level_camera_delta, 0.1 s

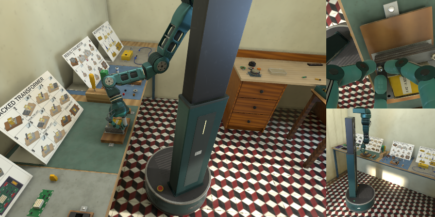R -194 698 740, 0 100 -1, -65 0 76, 15, tips 0 -16 152, 13 8 151, -13 8 151. Base. Camera 1573, 3 61 79, 100 -4 0

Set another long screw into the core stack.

R500500500500500500505t500498500i502501500m497501501 B500500500
